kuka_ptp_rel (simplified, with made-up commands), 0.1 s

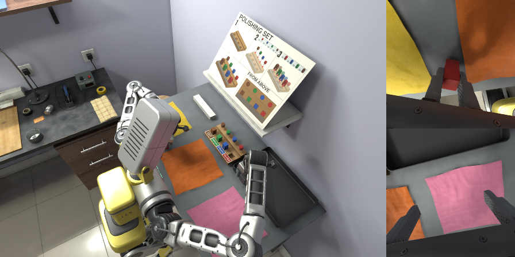R joints 132 48 -109 101 -61 98 -130, 408 -225 968, 0 0 -100, 0 -100 0, 110. L joints 105 64 -97 141 -70 99 -132, 234 230 823, -22 12 -97, -49 -87 0, 24. Torso joints 237. Base. Camera 11 -500 1881, 30 55 -78, 88 -48 -1

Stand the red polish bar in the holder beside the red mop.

L: PTP_REL {A1 0.45, A2 -1.31, A3 0.73, A4 -1.44, A5 0.85, A6 0.06, A7 0.52}
L: GRIP(20.6)
